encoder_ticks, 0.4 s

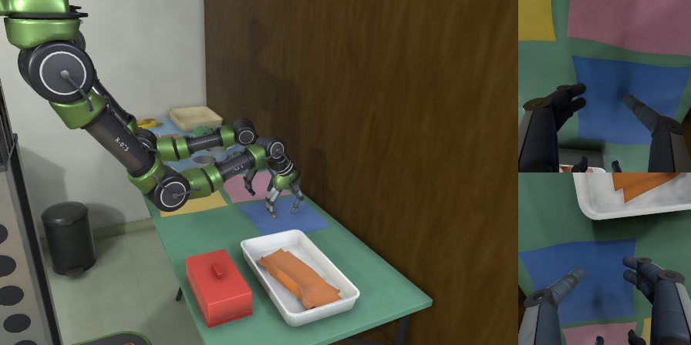R joints -13 28 75 -9 -67 -165, 678 -95 882, -5 0 -100, -100 2 5, 52, tips 0 -35 146, 12 34 147, -12 34 147. L joints -15 26 78 -10 -66 -164, 672 80 885, -2 0 -100, 100 0 -2, 53, tips 0 35 146, 12 -34 146, -12 -34 147. Torso joints 643. Base. Camera 125 -1111 1523, 38 83 -40, 92 -40 3
1896,2363,2904,1940,1288,175,52,0,-35,146,12,34,147,-12,34,147,1877,2347,2930,1933,1295,184,53,0,35,146,12,-34,146,-12,-34,147,643,0,0,2048

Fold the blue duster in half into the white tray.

1900,2418,2752,1934,1407,181,53,0,-36,146,12,34,147,-12,35,147,1895,2413,2763,1937,1404,178,53,0,36,145,12,-34,146,-12,-34,147,643,0,0,2048
